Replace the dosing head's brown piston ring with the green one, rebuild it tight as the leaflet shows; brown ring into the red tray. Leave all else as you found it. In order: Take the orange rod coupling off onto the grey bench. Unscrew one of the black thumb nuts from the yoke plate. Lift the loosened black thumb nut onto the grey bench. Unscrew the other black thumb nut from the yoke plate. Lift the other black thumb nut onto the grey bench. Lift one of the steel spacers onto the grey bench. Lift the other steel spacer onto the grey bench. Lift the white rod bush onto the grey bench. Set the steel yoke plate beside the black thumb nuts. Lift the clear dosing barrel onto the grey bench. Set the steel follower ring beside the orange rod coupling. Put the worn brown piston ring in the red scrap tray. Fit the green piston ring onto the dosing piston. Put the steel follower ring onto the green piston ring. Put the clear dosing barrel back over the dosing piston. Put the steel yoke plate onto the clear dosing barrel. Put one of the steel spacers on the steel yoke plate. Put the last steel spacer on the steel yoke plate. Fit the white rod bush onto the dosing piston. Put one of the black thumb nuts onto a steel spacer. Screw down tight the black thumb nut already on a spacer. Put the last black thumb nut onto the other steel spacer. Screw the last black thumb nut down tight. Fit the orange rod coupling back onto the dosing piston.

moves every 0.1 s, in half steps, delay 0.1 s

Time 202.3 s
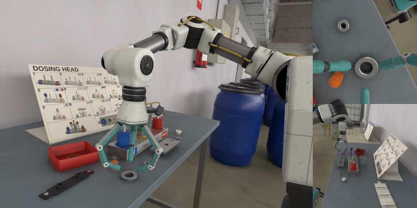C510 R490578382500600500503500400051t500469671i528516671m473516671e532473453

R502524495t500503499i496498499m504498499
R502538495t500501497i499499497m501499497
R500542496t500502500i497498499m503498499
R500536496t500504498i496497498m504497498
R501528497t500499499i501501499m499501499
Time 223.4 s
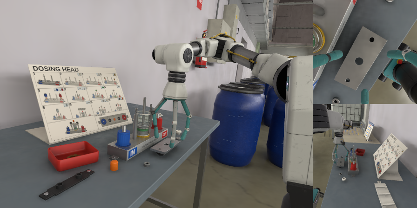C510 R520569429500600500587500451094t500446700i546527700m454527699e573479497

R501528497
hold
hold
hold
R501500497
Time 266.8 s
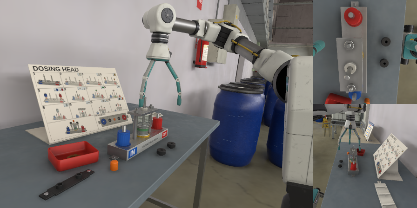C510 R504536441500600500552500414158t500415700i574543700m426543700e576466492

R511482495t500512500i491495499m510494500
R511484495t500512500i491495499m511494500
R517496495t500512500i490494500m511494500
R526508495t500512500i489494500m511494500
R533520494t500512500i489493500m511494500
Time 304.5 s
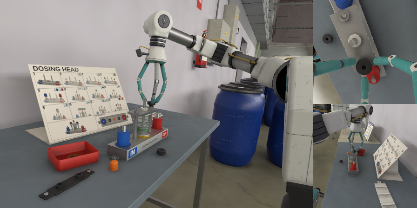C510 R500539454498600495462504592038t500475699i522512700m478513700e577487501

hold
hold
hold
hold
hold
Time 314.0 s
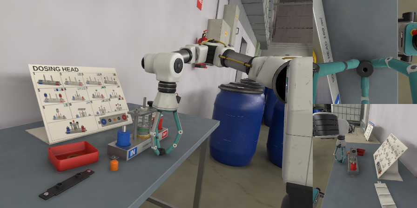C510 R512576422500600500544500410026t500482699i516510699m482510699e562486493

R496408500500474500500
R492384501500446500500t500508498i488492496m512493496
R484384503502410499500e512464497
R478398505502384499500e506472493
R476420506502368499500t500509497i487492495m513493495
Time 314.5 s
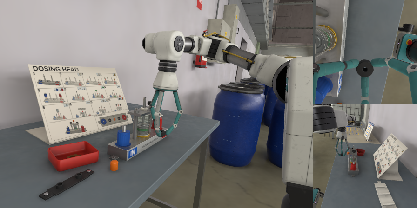C510 R510556423500600500576500435026t500481699i517509699m482510699e565478492

R475434507500360500500t500511497i485492495m515492495
R475444507500358500500t500512496i483491494m517491494
R475448507500358500500t500513496i482490493m517490494
R475450507500358500500e489506496
R473450508500358500500
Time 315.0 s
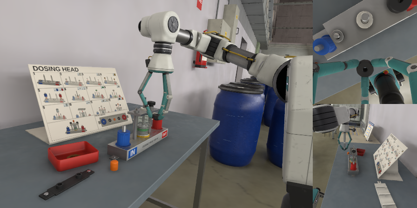C510 R505544425500600500597500525026t500482699i516510699m482510699e563479491

R475452507500356500500
R475452507501356502500
R475454507501356502500
R473456508503358501500
R475464507503358501500e487498490
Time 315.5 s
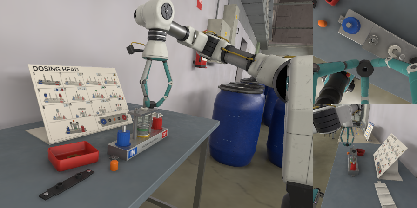C510 R500536426500600500541500591026t500482699i516510699m482510699e560480490

R475470507502358499500e493486490
R475476507500358500500e494488492
R475478507500358500500e494488492
R475484507500358500500e495490493
R474488509502358499500e492492492
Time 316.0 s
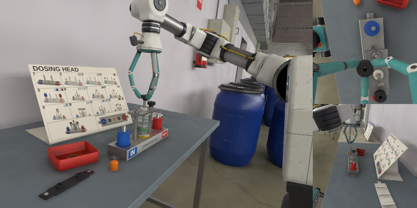C510 R494531429500600500440500580026t500482699i516510699m482510699e558478487

R475492507502356499500e490502491
R475494507500358500500e484516494
R475502507500364500500e488522499
R479512507500380500500
R486534504501416502500
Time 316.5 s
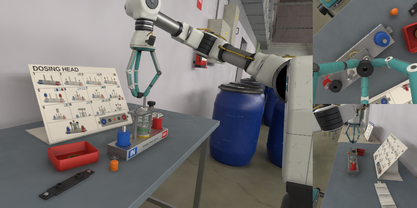C510 R489530431500600500400500498026t500482699i516510699m482510699e555480485

R491548500
R497540497501482502500
R501522497t500508498i488492496m513494496
R503506497500498500500
hold
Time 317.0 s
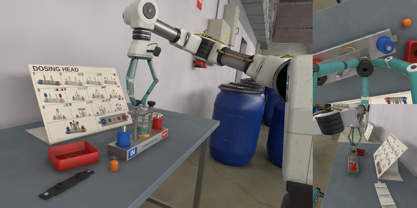C510 R488537431499600500403499477026t500481699i517510699m483510699e555484486

Rm512493496
hold
hold
R502502495
R504506494i487494495
R504510494
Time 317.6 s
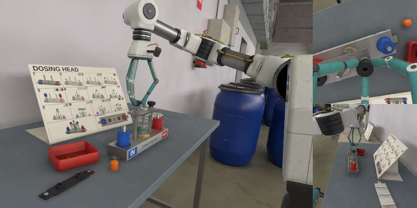C510 R488538431500600500403500477026t500481699i517509700m483510699e555484487

R502510495
R501510497
R501508497
hold
hold
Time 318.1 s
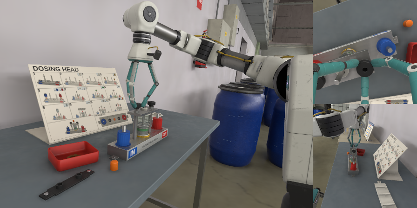C510 R488540431500600500403500477026t500481699i516510699m482510699e555486487

hold
R499500498500544500500
R499500498502588499500
R498500496504626498500t500510497i485492495m514492495
R500500496506640499500t500511496i483491494m515490494e496480491
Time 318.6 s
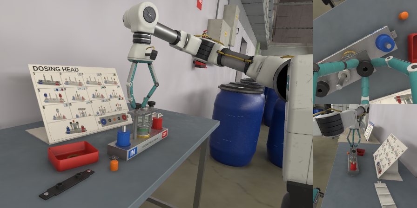C510 R488540431500600501401500513026t500481699i517509699m483511699e554485487

R500500496508644499500t500513496i481491493m516489493
R500500496509644500500m516489494
R501500497507644501500e498476490
R501498497506644504500t500512497
R501498497505646507500
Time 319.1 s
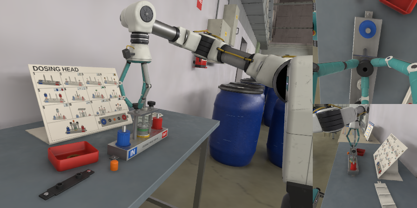C510 R488540431503600504456497590026t500481699i517509699m483510699e554480484

R502498499505646507500
R502498499505646507500e507480497
R502500499505644507500
R501498497505644507500
R502500499503644507500e509476496
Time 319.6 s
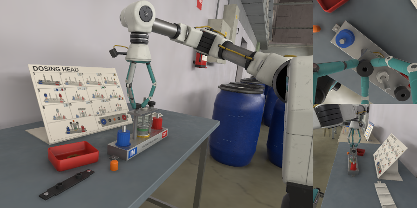C510 R488540431503600505552495585026t500481699i517509699m483510699e555475483

R501498497503646507500
R501498497503646507500
R501498497505646507500
R501498497505644507500t500511497i483493495m514490495
R501498497505644507500t500508498i486495496m510492496e507472490
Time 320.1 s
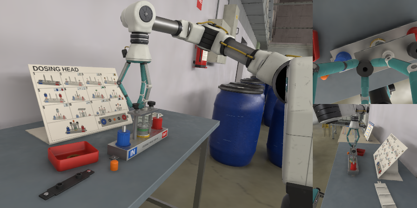C510 R488540431502600504600498502026t500481699i517509699m483510699e556470482

R501498497505644507500
R501498497503646507500
R499498498505646507500
R499498498503646507500
R499498498505644507500e507470486
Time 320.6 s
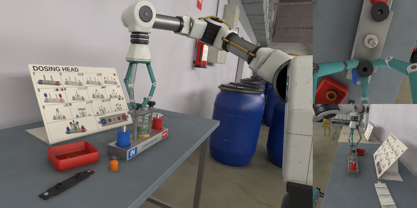C510 R488540431503600505556502417026t500481699i516510699m482510699e558465480

R499498498503644507500t500509498i486493495m513492496
R499498498505644507500t500510497i484492494m515491495
R499498498503646507500t500512496i482491493m516490494
R499498498505638507500i481490493m516489494e511468484
R499498498502602505500
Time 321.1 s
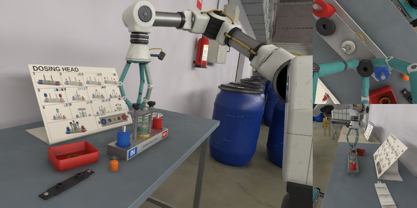C510 R488540431503600505470505405026t500482699i517510699m483511698e559459478

Ri481491493
hold
hold
hold
hold
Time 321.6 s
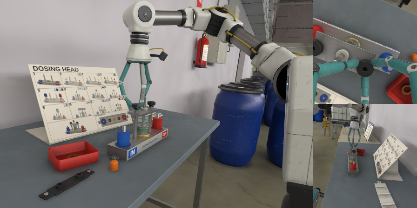C510 R488540431503600504439505421026t500481699i517509699m483510698e560456476

Rt500506498i490496497m508494497
R499494498500488500500t500501500i500500501m500500501
R499492498499448498500t500499500i501500500m499500500
R499490498498404496500t500498500i501501500m499501500
R499492498498368495500i501500499m498501499
R501494497497352493500t500498500i501500500m498502500e488536516
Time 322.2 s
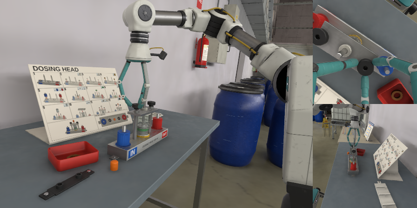C510 R488539431502600504475505403031t500479699i520512700m481511699e560459478

R501496497497348493500t500497500i502501499m497502500
R501498497497346493500m499501500
R500498496497346493500i502501500
R501498497497346493500t500499500m499500500e490534513
R501498497497346493500t500499500
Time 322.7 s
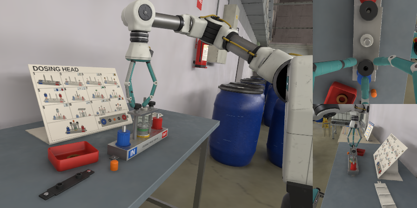C510 R488539431503600504565502424037t500476699i522513699m479513699e558465480

R501498497498346495500t500499500m499500501
R501498497497346493500t500499500e493526510
R501498497497346493500
R501498497497346493500
R500498496497346493500
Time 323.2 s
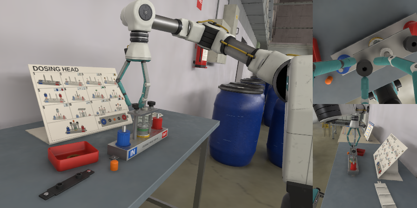C510 R488539431503600505598496519038t500474699i522513700m478513700e556470482

R501500497497346493500
R501498497497346493500
R500498496497344493500e492528508
R501498497497344493500
R501498497497346493500
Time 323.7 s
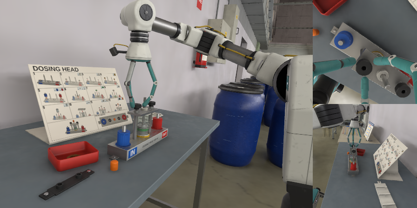C510 R488539431502600505520495598038t500474699i522513700m478513700e554477483

R501498497496346491500e495520504
R501498497496346491500
R500498496496346491500
R500498496497346493500
R501498497495346493500m499501500
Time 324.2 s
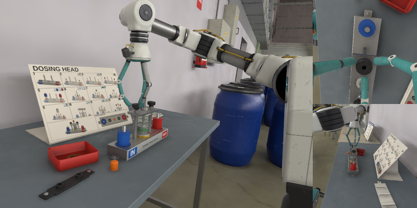C510 R488539431503600505424499565038t500474699i522513700m478512700e553481484

R501502497497346493500e498520505
R501506497497352493500
R501506497498392495500
R501502497498438496500
hold
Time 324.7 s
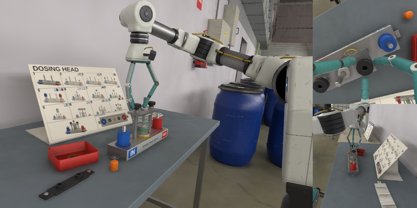C510 R488540431503600505401503486039t500474699i522513700m477513700e552484484

hold
R500498496
hold
Rt500504500i495498500m504497500
hold
R501498497501502502500t500504500i495497500m504497500
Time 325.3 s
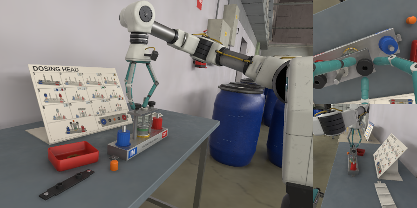C510 R488540431503600505402504481037t500475699i521512700m478513700e552484484

R501498497501504502500t500504500i500499500m505498500
R501498497500506500500t500499500m505498500
R501498497500506500500t500499500m505498500
R501498497501530502500t500505499i492496498m505497498
R501498497502570504500t500509498i488493496m510494496
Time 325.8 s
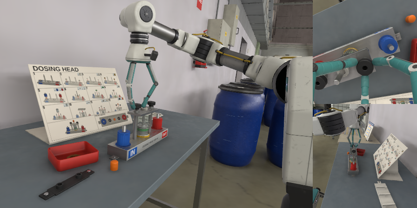C510 R488540431502600504401503484030t500477699i520511700m484510700e552484485

R501498497504610505500t500507498i490495497m508495497
R501498497504634505500t500508498i489495497m509494497e506484499
R500498496505644507500t500509497i487494496m510492496
R501498497503648507500t500510497i486494495m511492495
R500498496504648509500m512491495
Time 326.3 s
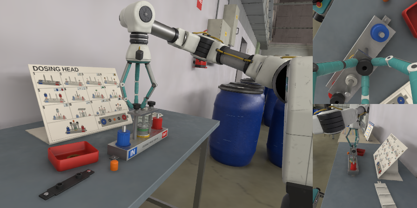C510 R488540431503600505413500549027t500479699i518509700m485510700e553482484

R499498498504648509500
R498498496503648507500t500511497i486494496m514491495e505478498
R498498496503648507500t500513497i484493495m516490494
R499498498503648507500t500514496i483492494m518489493
R499498498506648508500t500513496i483491494
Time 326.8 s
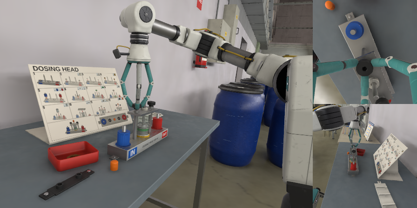C510 R488540431503600504506496600026t500480699i517510699m484510700e554477484

R499498498505648507500
R497498499505648507500m517490493e509474496
R497498499505648507500
R498498501506648508500
R500498500506648508500
